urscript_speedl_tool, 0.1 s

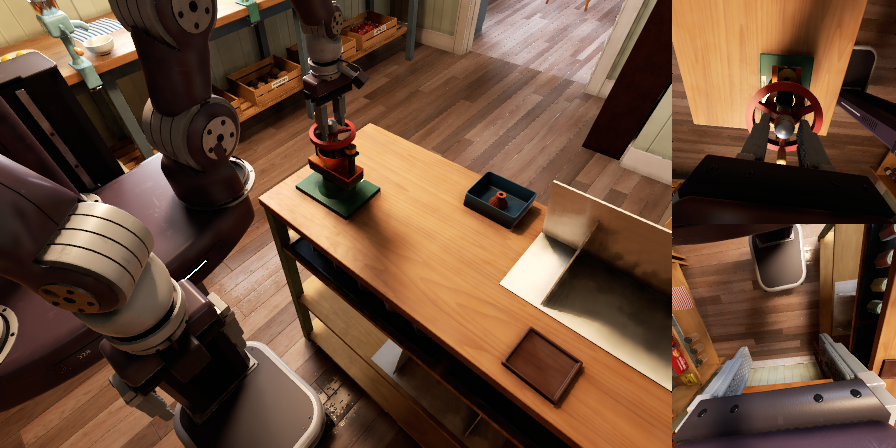R -191 428 160, 0 100 0, 66 0 75, 94. L -45 482 740, 0 100 1, -77 1 -64, 38. Base. Camera 693, -5 75 66, 100 7 0

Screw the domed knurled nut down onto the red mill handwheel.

speedl(in_tool([0.000, 0.000, 0.000, 0.00, 0.00, 0.00]), a=5) # right
rq_move(0) # right
speedl(in_tool([-0.001, 0.000, 0.000, 0.01, 0.06, 1.38]), a=5) # left
rq_move(254) # left
set_base([0.000, 0.000, 0.00])
